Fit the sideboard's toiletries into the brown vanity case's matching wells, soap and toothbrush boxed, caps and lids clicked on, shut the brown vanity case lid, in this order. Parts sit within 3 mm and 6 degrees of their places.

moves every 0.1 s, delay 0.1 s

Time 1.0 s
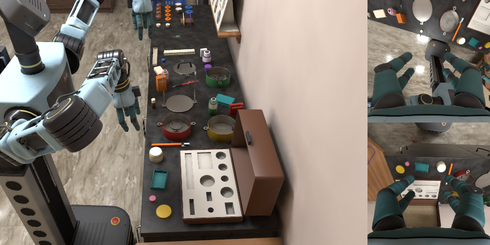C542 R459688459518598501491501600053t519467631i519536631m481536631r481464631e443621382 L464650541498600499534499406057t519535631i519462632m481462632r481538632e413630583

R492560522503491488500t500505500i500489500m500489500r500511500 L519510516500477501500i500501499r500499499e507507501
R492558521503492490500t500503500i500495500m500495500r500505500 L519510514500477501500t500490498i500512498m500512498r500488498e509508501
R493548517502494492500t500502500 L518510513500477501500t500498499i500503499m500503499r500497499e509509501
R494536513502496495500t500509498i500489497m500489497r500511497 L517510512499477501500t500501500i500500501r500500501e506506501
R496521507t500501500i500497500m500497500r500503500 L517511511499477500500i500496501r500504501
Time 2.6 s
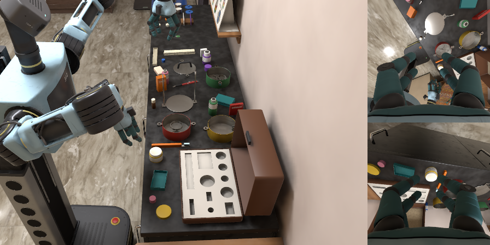C542 R456716469533594508478500597031t519476631i519524631m481524631r481476631e452626400 L482660554497600493589500455048t519532631i519468631m481468631r481532631e418634584

hold
hold
R498499498 L498498498
hold
hold
L498499498
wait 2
B500501500
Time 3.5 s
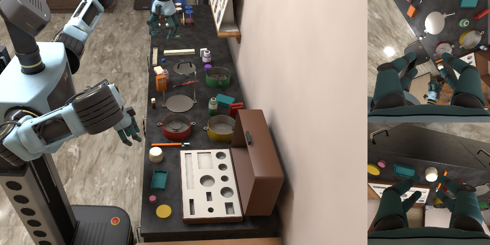C542 R456716469533594508478500597031t519476631i519524631m481524631r481476631e452626400 L482660553497600493589500455048t519532631i519468631m481468631r481532631e418634584

B501506501
B502515503
B503526504
B504536506
B506545507
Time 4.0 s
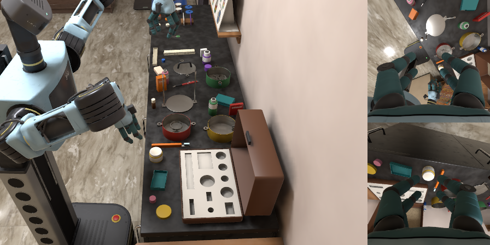C542 R457716474533594508477499597031t519476631i519524631m481524631r481476631e453626406 L482659558497600494589500455048t519532631i519468631m481468631r481532631e418634589

B507552509
B507557509
B507559510
B507560510
B507558510
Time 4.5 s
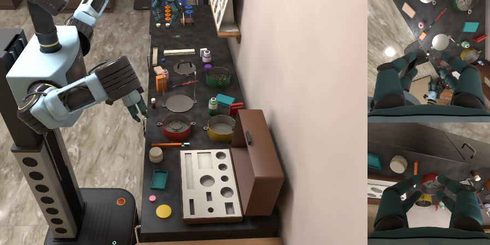C542 R461716504533594509474500597031t519476631i519524631m481524631r481476631e459626435 L483660589497600493591500458048t519532631i519468631m481468631r481532631e418634617

B507555509
B506550509
B505543508
B504534506
B503524504
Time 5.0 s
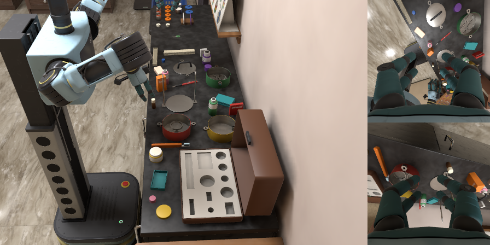C542 R464716535532594510471500596031t519476631i519524631m481524631r481476631e464626464 L483660620497600493592500461048t519532631i519468631m481468631r481532631e417634646

B502514502
hold
hold
hold
hold
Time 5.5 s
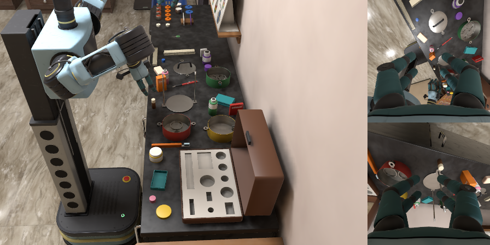C542 R464716541532594510470500595031t519476631i519524631m481524631r481476631e465626472 L483660627497600493592500462048t519532631i519468631m481468631r481532631e417634653

hold
R496505506 L502506505499497500500
R494511511 L506512506499494500500
R496522521 L512521509498487501500
R501530529 L516529513498482501500
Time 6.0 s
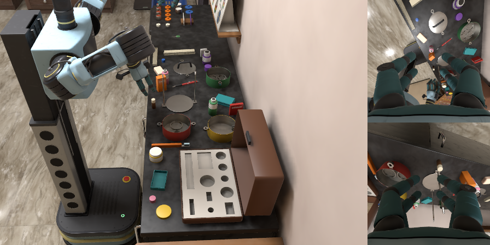C542 R463717543533594510470500595031t519476631i519524631m481524631r481476631e465627474 L484661628497600492593500464048t519532631i519468631m481468631r481532631e417635653

R513534530500499500500 L519532514497478501500
R522532524 L519532513497476500500
R522524514 L518528509496476500500
R515515505 L517525506497475499500
R507506500 L516523505497475499500
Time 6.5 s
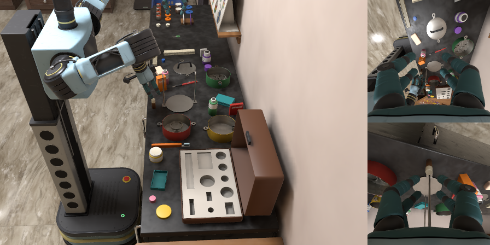C542 R469730554532594509470501595031t519476631i519524631m481524631r481476631e468637486 L492674634499599487600501494048t519532631i519468631m481468631r481532631e419638654

R502502499 L516522505497475499500
L516521505496476499500e505510501
L515520505496478499500e504513502
R500500499 L511516503497482498500
L507510502499487499500
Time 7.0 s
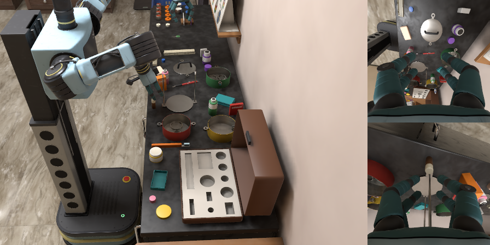C542 R471732554532594510470500595031t519476631i519524631m481524631r481476631e469638487 L499684637505598482596501529048t519532631i519468631m481468631r481532631e421642654

L503505500500493499500
hold
hold
hold
R499504500
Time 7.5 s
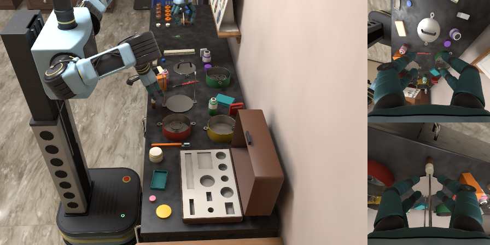C542 R471732554532594510470500595031t519476631i519524631m481524631r481476631e469638487 L502687637508598482591500540048t519532631i519468631m481468631r481532631e422644655

R498509500
R498516499e500508509 L499499498
R498520499
R499518499
R499513499
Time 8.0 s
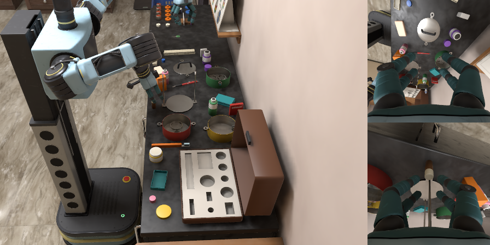C542 R471737554532594510470500595031t519476631i519524631m481524631r481476631e469640489 L502687637508598482592500540048t519532631i519468631m481468631r481532631e422644655

hold
hold
hold
hold
Rt500512500i500488500m500488500r500511500 L499502503499498500500
Rr500512500 L500507508499495499500
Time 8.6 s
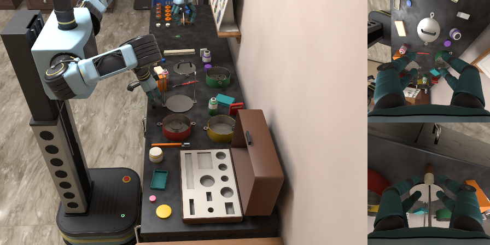C542 R471740554532594510470500595031t519476631i519523631m481523631r481477631e469642490 L502687637508598482592500540048t519532631i519468631m481468631r481532631e422644655

Rt500509500i500492500m500492500r500509500 L505516514498489499500
Rt500504498i500493498m500494498r500507498 L510523516498484499500
Rt500509495i500485493m500487494r500513494 L516528515498480498500
Rt500514493i500476488m500480490r500520490 L520530511498479498500
Rm500483491 L522529507498478497500
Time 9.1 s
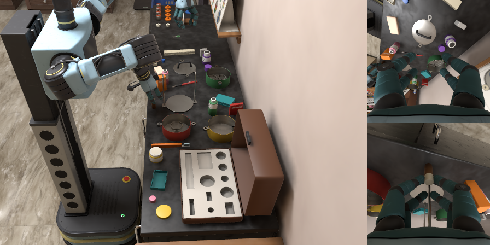C542 R471740554532594510470500595012t519486630i519515631m481507628r481493628e469642490 L506695643513597481582500557048t519532631i519468631m481468631r481532631e422646655

R499499499t500515494i500476489m500486493 L522527504498477497500
R499495499r500513493 L521525503498477497500
R499490499 L521525502498477497500
R498480499i500476488 L521525502498477496500
R497470499 L523526501498477496500
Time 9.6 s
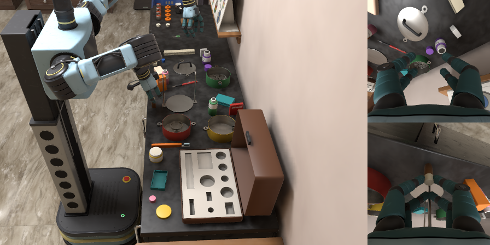C542 R471738554532594510470500595011t519487630i519514631m481506627r481495627e469641489 L516707645522596483559501581048t519532631i519468631m481468631r481532631e426648654

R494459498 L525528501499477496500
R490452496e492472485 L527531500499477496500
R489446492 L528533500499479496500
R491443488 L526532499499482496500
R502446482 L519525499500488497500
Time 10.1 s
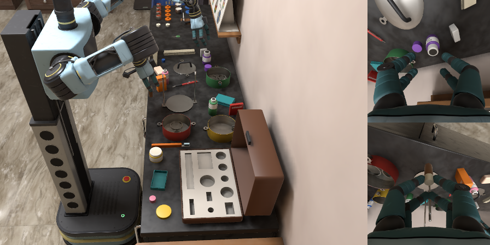C542 R468719553532594510470500595011t519487630i519514631m481505628r481495627e467632483 L527721647531595489530501595048t519532631i519468631m481468631r481532631e434651650

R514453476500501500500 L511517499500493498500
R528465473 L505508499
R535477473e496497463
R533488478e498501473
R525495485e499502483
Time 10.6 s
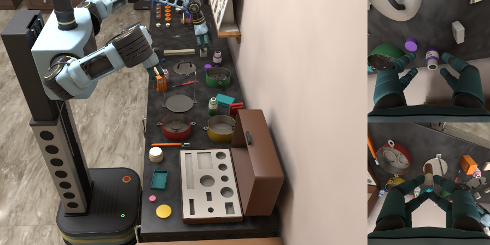C542 R477703543532594511470499595011t519487630i519514631m481505628r481495627e464625467 L532727647533594492522501598048t519532631i519468631m481468631r481532631e439653647

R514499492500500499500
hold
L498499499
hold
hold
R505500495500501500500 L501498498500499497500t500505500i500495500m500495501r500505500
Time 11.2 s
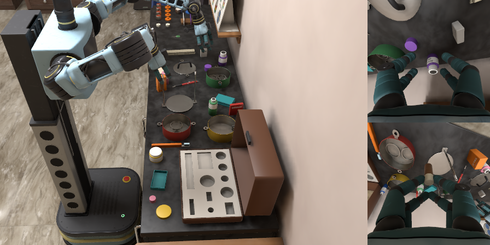C542 R482703541533594511470500595011t519487630i519514631m481505628r481495627e463626463 L532727647534594492522501598048t519532631i519468631m481468631r481532631e439653647

R513501490500502500500 L503497498499497494500
R528502481500503500500 L506496498498495489500
R540503473500505500500 L508495498498493484500e484507511
R550504467501507501500 L508495498498492480500
R554505464501509501500 L508495498498491478500
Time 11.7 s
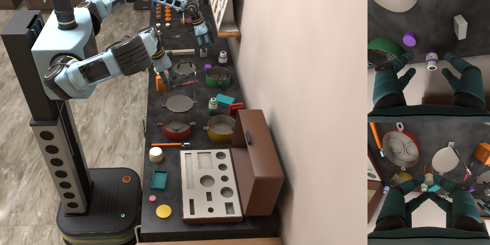C542 R490703536533594509473500596011t519487630i519514631m481505628r481495627e464628458 L534726647544590492517500599057t519537631i519463631m481464632r481537631e436654649

R556505463501510501500e501513483 L508496498498491477500
R557505463500510500500e501512488 L508498498498491477500e485510508
R557505463500510500500e502512492 L509501497498492479500e490512505
R557505463500510500500e504514495 L508504497499493482500
R555505464501509500500e505515498 L506506497499495487500
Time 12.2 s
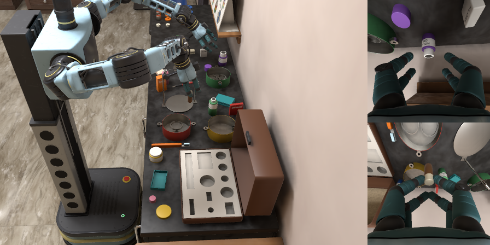C542 R514706521532595506486498599011t519487630i519514631m481505628r481495627e464633451 L539725647570571498503499600058t519537631i519463631m481464632r481537631e429657654

R551504467501508499500 L503506496499497492500
R539503474500505499500 L500504498500499496500
R526501482500503499500 L499501499
R513500490
R505499496
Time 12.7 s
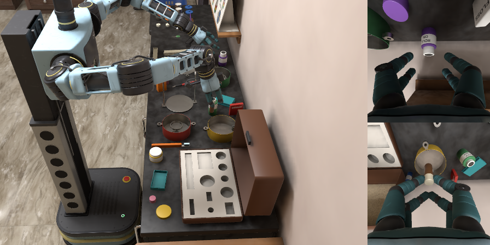C542 R534708509532595504496497600011t519487630i519514631m481505628r481495627e466639450 L541727646578562501499500600058t519537631i519463631m481464632r481537631e428661654

hold
hold
hold
Rt500514495i500475487 L504504499500500499500
L510509499
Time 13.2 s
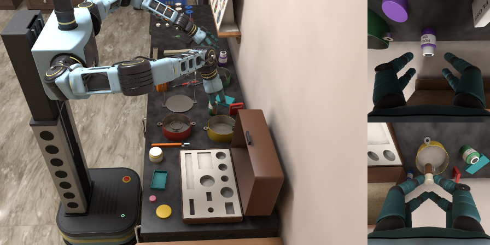C542 R536707508532595504497497600011t519487630i519514631m481505628r481495627e466640450 L541727646578562501499499600058t519537631i519463631m481464632r481537631e428661654

L519516499499500499500
L525520499
L527522499
L526520499e533512476
L520514499e526509479
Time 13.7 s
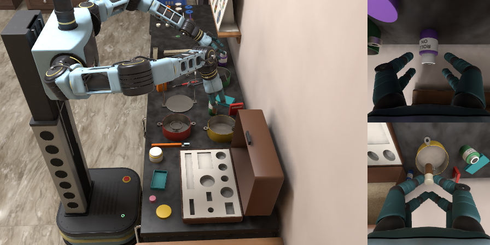C542 R536707508532595504497497600011t519486631i519514631m481505628r481495627e466640451 L550735646579561500499501600058t519537631i519463631m481464632r481537631e437664649

L513509499e517509484
hold
hold
hold
hold
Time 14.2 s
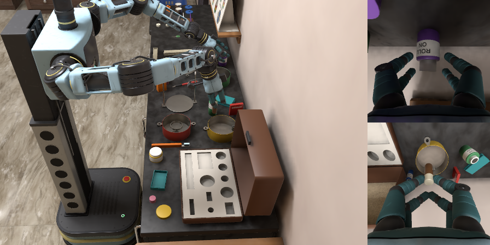C542 R535707508532595504497497600011t519486631i519514631m481505628r481495627e466639450 L555738646579561501499500600058t519537631i519463631m481464632r481537631e444667643

hold
hold
hold
L498498497
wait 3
R499500499 Lt500494500i500506500m500506500r500494500
R500500499500500501500 Lt500488500i500512500m500512500r500488500
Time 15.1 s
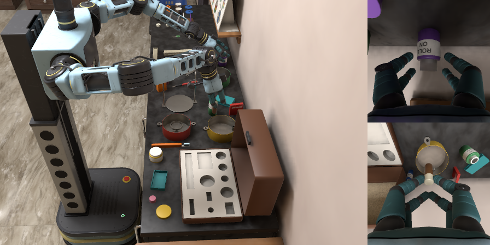C542 R535707508532595504497497600011t519486631i519514631m481506628r481495627e466639450 L555738646579561501499501600058t519537631i519463631m481464632r481537631e444667643

R500501499 Lt500488500i500512500r500488500e499506500
Lt500497500i500505499m500505499r500495499
R499500499500501501500 Lt500493498i500512497m500512497r500488497
Lt500487496i500522493m500519493r500481494
Lt500484495i500525492m500522492r500479493
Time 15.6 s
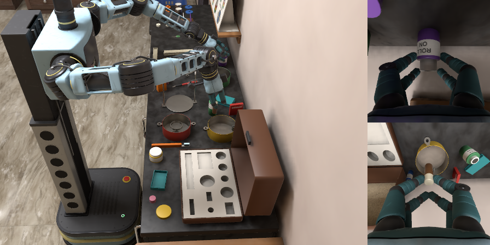C542 R536708508531595503497497600011t519486631i519514631m481506628r481495627e467640451 L555738646579561501499500600040t519528631i519472631m481476631r481525631e443668644

L497498499t500482495i500527491m500518493r500482493
L494495499m500509497r500491497
L490491498t500485496i500523493m500499501r500499500
L484483498t500489498i500517496m500496503r500505503
R499499499 L477475497t500492499i500514497m500493503r500508503
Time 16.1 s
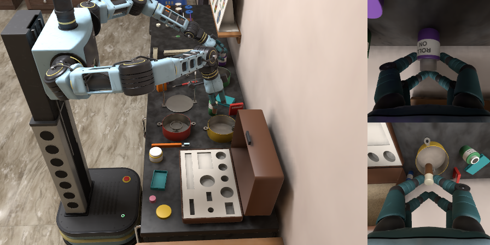C542 R536708508531595503498497600011t519486631i519514631m481505628r481495627e467640451 L554737646579561501499500600037t519526630i519473631m481493625r481507625e442668645

L468469495500502500500t500494499i500511498m500491503r500510503
L461466491500503500500t500495499i500509498m500492502r500509502
L455466482500506500500t500496499i500508499m500492502r500507502
L454466473500508500500t500494499i500510498m500496501r500503501
L458468462500511500500t500491498i500514497m500503499r500497499
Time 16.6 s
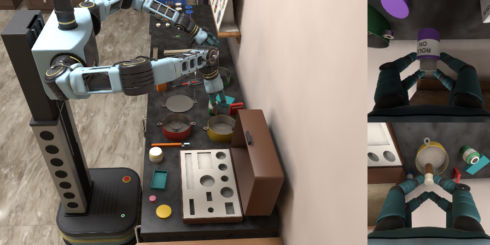C542 R536708508531595503498497600011t519486631i519514631m481505628r481495627e467640451 L541725644579561499501500600038t519527631i519472631m481483629r481518629e426663655

L464470453500513500500t500487497i500521495m500510497r500490497
L472473444500515500500t500486496i500523493m500512496r500488496
L479475439500516500500t500487497i500521494m500507498r500493498
L486478435500516501500t500490498i500516496m500499501r500501501e507494499
L491480434500517501500t500492499i500513497m500493503r500507503e516493497
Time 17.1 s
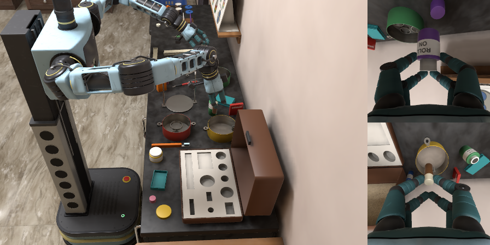C542 R536708508531595503498497600011t519486631i519514631m481505628r481495627e467640451 L527713625578561486519499598037t519526631i519473632m481491627r481509626e414661658

Re500499501 L495483432500518501500t500494499i500510498m500491503r500509503e523492494
L498485432500518500500t500495499i500508498m500492502r500508502e528493491
L501486432499517500500t500495499i500507498m500493501r500507501e532492489
L503487433500517500500t500496499i500506499m500495501r500505501
L506488433500516500500t500495499i500508498m500498500r500502500
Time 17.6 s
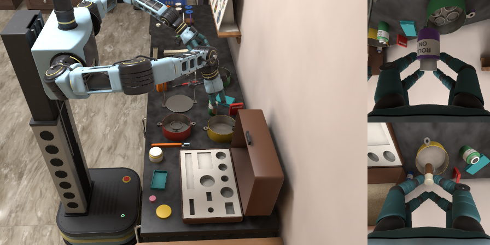C542 R536708508531595503498497600011t519486631i519514631m481506628r481495627e467640452 L525706596572562467542499591039t519527631i519472632m481482630r481518630e423658656

L508489433500516500500t500492498i500513497m500504499r500496499
L509490433500514500500t500488497i500519495m500510497r500490497
L510490433500513500500t500487496i500521494m500512496r500488496e544492469
L511491435500511500500i500520494m500508497r500492497e542491466
L511492439499509499500t500491498i500516496m500501500r500499500
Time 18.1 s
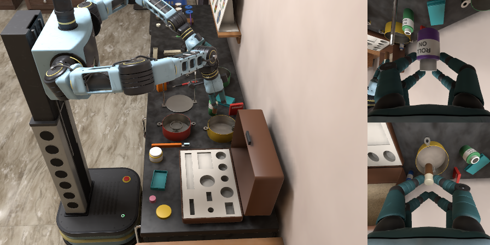C542 R536708508531595503498497600011t519486631i519514631m481506628r481495627e467640452 L529702568562562453561500579037t519526631i519472631m481488628r481513628e440655647

L509494452499507499500t500493499i500513497m500494502r500506502
L506496467t500495499i500510498m500492503r500509503
L503497483t500496499i500508498m500492502r500509502
Li500507499m500494502r500507502
Lt500494499i500510498m500498501r500502501
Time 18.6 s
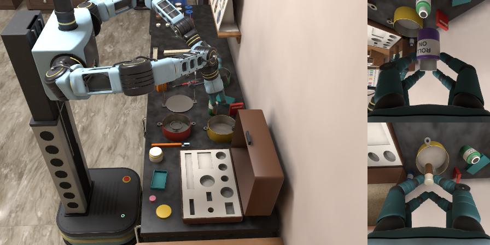C542 R536708508531595503498497600011t519486631i519514631m481506628r481495627e467640452 L533700549557562446568500573038t519526631i519472631m481484629r481517629e452654636

Lt500491498i500515497m500505499r500495499
Lt500486497i501522494m500512496r500487496
hold
Lt500489497i501518495m500504498r500495498
L499500501t500492498i501514496m500496501r500504501
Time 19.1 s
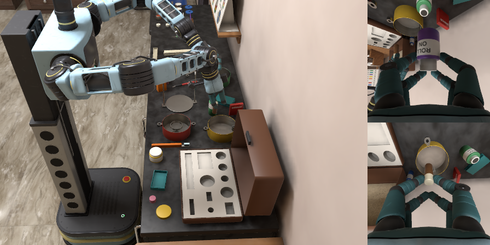C542 R536708508531595503498497600011t519486631i519514631m481506628r481495627e467640452 L533700548558562446568500573037t519526631i519472632m481490627r481511627e452654636

L499500502t500494499i501511498m500492503r500508503
Lt500495499i501509498m500492503r500509503
Lt500496499i501508498m500493502r500508502
Li501507498m500494501r500506501
Li501507499
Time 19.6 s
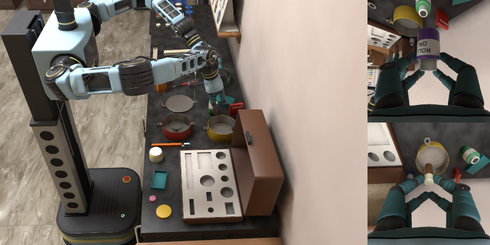C542 R536708508531595503498497600011t519486631i519514631m481505628r481495627e467640452 L533700549558561446568500573039t519527631i519472632m481483630r481518629e452654636

Lt500493498i501512497m500502499r500498499
Lt500488497i501519495m500510497r500490497 B500496497
Lt500484495i501526491m500518493r500483494 B498484490
Li501527491m500515494 B496468481
Lt499486496i501522493m500506498r500494498 B495454473
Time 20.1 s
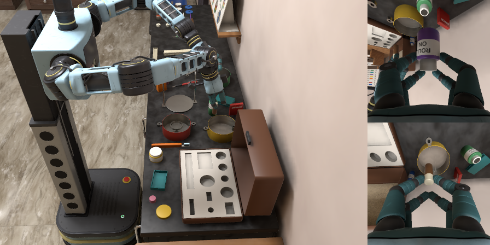C542 R536708505531595502499498600011t519486631i519514631m481506628r481495627e466640448 L534700547557561445569500572037t519526631i519472631m481488627r481512627e453654633

Lt499490498i501517496m500496502r500504502 B494448468
L498499494501500500500t500492499i501513497m500492504r500508504 B494449468
Lt500494499i501511498m500490504r500510504 B495457473
Lt500495499i501509498r500509502 B497471482
Lt500496500i501507499m500493502r500507502 B499486492
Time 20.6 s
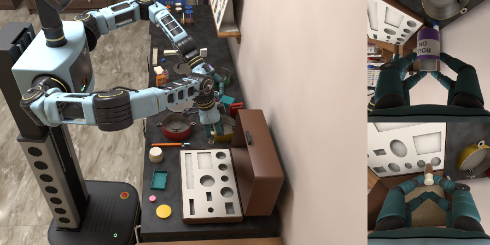C542 R529708462531595501509497600011t519486631i519514631m481505628r481495627e454640416 L532700504551562441576499565038t519526631i519472631m481487628r481513629e460654601

Li501507499m500494501r500506501 B500489493
Lt500495499i501509498m500498500r500502500 B501478486
Lt500494498i501510498r500499499 B501461476
Li501510498m500502499 B500450469
Lt500491498i501514497m500505499r500495499 B500447467
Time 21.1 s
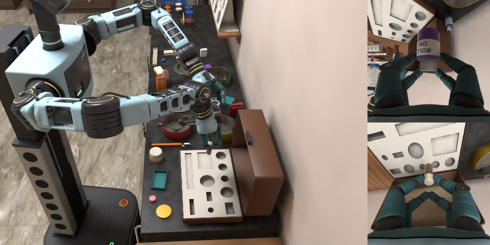C542 R527708449531595497514499599011t519486631i519514631m481506628r481495627e449640401 L531700490548561437579501561039t519527631i519472632m481481630r481520630e464654585

Lt500488497i501520495m500510497r500490497 B500452470
Lt500486496i501523493m500512496r500488496 B501463478
Lt500487497i501521494m500508497r500493498 B500480488
Lt500490498i501516496m500499500r500501501
Lt500493499i501513497m500493503r500507503
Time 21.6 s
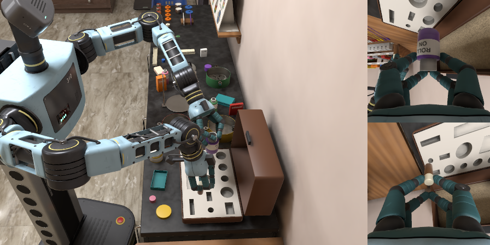C542 R518708410531595496523497597011t519486631i519514631m481505628r481495627e438640375 L526700450542562434584499554037t519526631i519472632m481491627r481509626e469654557

Lt500494499i501510498m500491503r500509503
Lt500495499i501508498m500492502r500508502
Lt500496499i501507498m500494501r500507501
Li501506499m500495501r500505501
Lt500494499i501510498m500500501r500501500
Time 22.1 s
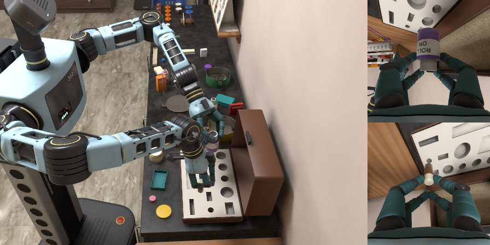C542 R518708412530595495523497597011t519486631i519514631m481505628r481495627e437640375 L526700452542562434584500554039t519527631i519472631m481482629r481519630e469654557

Lt500490497i501515496m500506498r500493498
Lt500486496i501522493m500513495r500486495
Li501523493m500512495
Lt500488497i501520494m500506498r500494498
Lt500491498i501516496m500498501r500503501
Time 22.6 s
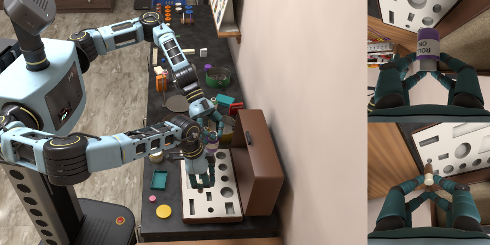C542 R518708412530595495523497597011t519486631i519514631m481505628r481495627e437640375 L526700452542562434584500554037t519525631i519472631m481490626r481510626e469654557

R499501500 Lt500493498i501513497m500492503r500508503
R502506500 Lt500494499i501510498m500491503r500509503
R507515500 Lt500496500i501508499m500492503r500508503
R515530499499499500500 Lt500494499i501510498m500497501r500504501
R520542499498499500500 Lt500491498i501515496m500503499r500497499
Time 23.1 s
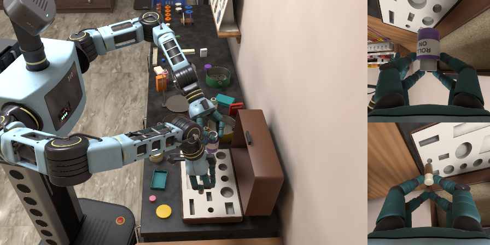C542 R519710412530595495523497597011t519486631i519514631m481505628r481495627e438641375 L526700452542562434584500554038t519526631i519472631m481483629r481517629e469654557

R521549499 Li501515496m500505498
R518547500498499500500e516529522 Li501515496m500504499
R511536500 Li501514497m500501500r500499500
R506522500 Lt500492498i501513497m500499500r500501500
R501510500 Lt500493499i501511498m500497501r500503501
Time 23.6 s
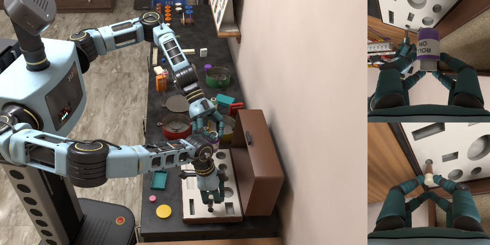C542 R528728411529595494522500598011t519486631i519514631m481505628r481495627e445652383 L526700452542562434584500554038t519526631i519472631m481486628r481515628e469654557

Lt500494499i501510498m500496501r500504501
R499501500500500499500 Li501510498
Li501510498
Lt500493498i501512497m500501500r500499500
Lt500491498i501514497m500503499r500497499
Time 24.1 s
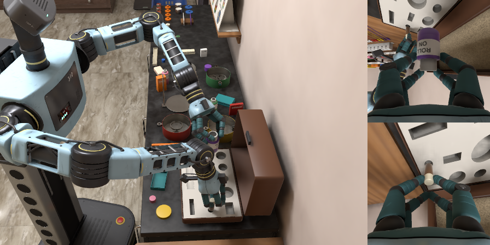C542 R528731411530595494521500598011t519486631i519514631m481505628r481495627e446654384 L526700452542562434584500554038t519526631i519472631m481483629r481518629e469654557

Li501515497m500504499r500495499
Lt500491498i501515496
Li501514497r500498500
Lt500493498i501512497m500499500r500502500
Lt500494499i501510498m500496501r500505501
Lt500495499i501508498m500495501r500506501
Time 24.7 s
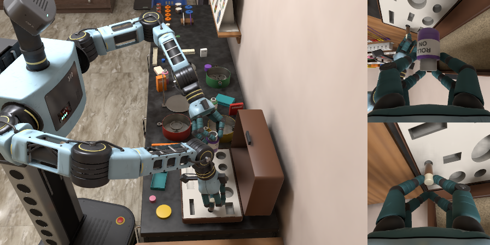C542 R528731411530595494521500598011t519486631i519514631m481505628r481495627e446654384 L526700452542562434584500554038t519526631i519472631m481486628r481515628e469654557

Li501509498
Lt500492498i501513497m500501500r500498500
Lt500489497i501518495m500507498r500492498
R498499500 Lt500486496i501522493m500511496r500489496
Lt500487497i501521494m500508497r500492497
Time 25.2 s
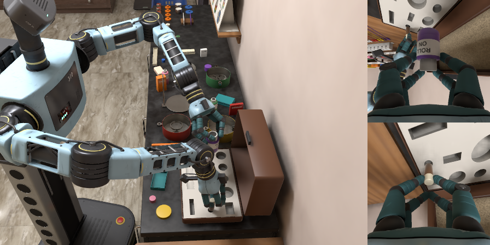C542 R528731411530595494521500598011t519486631i519514631m481505628r481495627e446654384 L526700452542562434584500554038t519526631i519472631m481486628r481515628e469654557

Lt500490498i501518496m500502500r500498500
Lt500492498i501514497m500495502r500505502
Lt500494499i501511498m500492503r500508503
Lt500495499i501509498m500492502r500509502
R498499500 Lt500496499i501507498m500493502r500508502
